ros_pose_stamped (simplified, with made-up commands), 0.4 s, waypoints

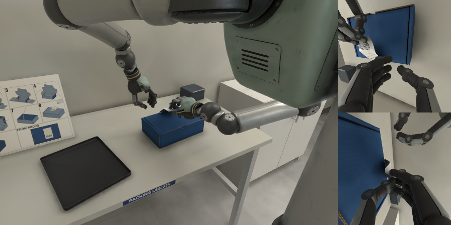R 534 -3 145, 95 8 -31, 31 2 95, 0, tips 0 -6 144, 23 -2 144, 0 7 147, -23 2 144. L 595 111 154, 0 -37 -93, 2 93 -37, 11, tips 0 15 144, 23 -14 146, 0 -14 146, -23 -14 146. Base. Camera -190 439 577, 76 -43 -48, -48 -88 2
right_pose: {position: {x: 0.5336, y: -0.0028, z: 0.1451}, orientation: {x: 0.552, y: 0.592, z: 0.433, w: 0.397}}
right_gripper: {position: 0.0000}
right_thumb: {thumb_x: 0.0000, thumb_y: -0.0059, thumb_z: 0.1445}
right_index: {index_x: 0.0230, index_y: -0.0018, index_z: 0.1444}
right_middle: {middle_x: 0.0000, middle_y: 0.0072, middle_z: 0.1473}
right_ring: {ring_x: -0.0230, ring_y: 0.0020, ring_z: 0.1443}
left_pose: {position: {x: 0.5947, y: 0.1111, z: 0.1540}, orientation: {x: 0.008, y: 0.983, z: -0.186, w: 0.001}}
left_gripper: {position: 0.0114}
left_thumb: {thumb_x: 0.0000, thumb_y: 0.0149, thumb_z: 0.1442}
left_index: {index_x: 0.0230, index_y: -0.0138, index_z: 0.1463}
left_middle: {middle_x: 0.0000, middle_y: -0.0142, middle_z: 0.1461}
left_ring: {ring_x: -0.0230, ring_y: -0.0144, ring_z: 0.1462}
base: {forward: 0.0000, left: 0.0000, turn_left: 0.000}

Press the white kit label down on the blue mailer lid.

right_pose: {position: {x: 0.5116, y: -0.0041, z: 0.1146}, orientation: {x: 0.582, y: 0.625, z: 0.384, w: 0.351}}
right_thumb: {thumb_x: 0.0000, thumb_y: 0.0012, thumb_z: 0.1414}
right_index: {index_x: 0.0230, index_y: -0.0012, index_z: 0.1437}
right_middle: {middle_x: 0.0000, middle_y: -0.0068, middle_z: 0.1413}
right_ring: {ring_x: -0.0230, ring_y: 0.0011, ring_z: 0.1438}
left_pose: {position: {x: 0.6105, y: 0.0970, z: 0.1548}, orientation: {x: 0.043, y: 0.986, z: -0.159, w: -0.005}}
left_gripper: {position: 0.0128}
left_thumb: {thumb_x: 0.0000, thumb_y: 0.0166, thumb_z: 0.1451}
left_index: {index_x: 0.0230, index_y: -0.0148, index_z: 0.1463}
left_middle: {middle_x: 0.0000, middle_y: -0.0134, middle_z: 0.1456}
left_ring: {ring_x: -0.0230, ring_y: -0.0141, ring_z: 0.1462}
base: {forward: -0.0002, left: 0.0000, turn_left: 0.000}
